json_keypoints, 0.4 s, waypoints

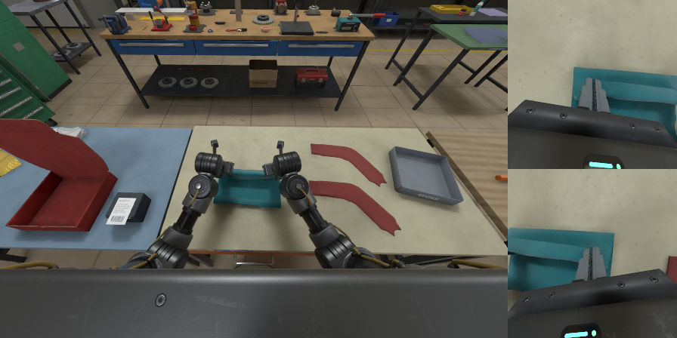R 555 -83 930, 47 11 -88, 24 -97 0, 4. L 572 129 927, 52 -8 -85, -17 -99 -1, 4. Base. Head 0 55. Camera 122 0 1563, 57 0 -82, 0 -100 0
{"right": {"points": [498.4, -96.6, 1035.3, 551.8, -71.4, 930.1, 557.5, -94.7, 930.2]}, "left": {"points": [509.2, 139.1, 1029.1, 569.7, 117.2, 927.0, 573.7, 140.7, 927.2]}, "base": [0.0, 0.0, 0.000], "head": [-0.001, 0.961]}

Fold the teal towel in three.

{"right": {"points": [434.1, -90.6, 1020.8, 472.4, -49.2, 910.1, 486.6, -111.5, 910.2]}, "left": {"points": [449.9, 142.1, 1015.0, 495.7, 101.8, 906.8, 507.5, 164.5, 907.3]}}
